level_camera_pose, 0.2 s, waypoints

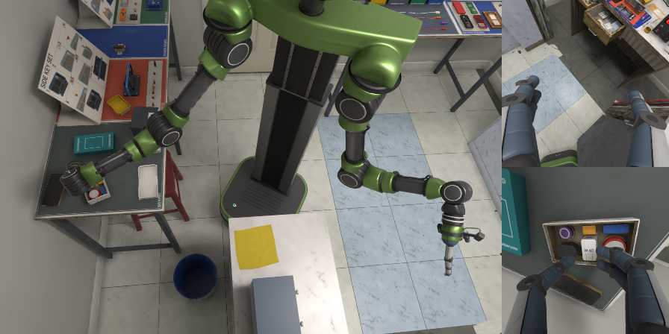R -582 1255 572, -11 97 19, 48 22 -85, 31, tips 0 -24 145, 12 24 147, -12 24 146. L 763 1085 254, 46 77 -45, -63 -7 -77, 126, tips 0 75 145, 12 -74 147, -12 -74 147. Base. Camera 1332, 6 89 46, 100 -6 0
R354814393489597519548522415031t500500500i500500500m500500500 L691771313546577455437493423126t500500500i500500500m500500500 B500500500

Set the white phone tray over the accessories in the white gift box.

R359811393485598513553519417030 L691771314546577456437493423126 B500499500
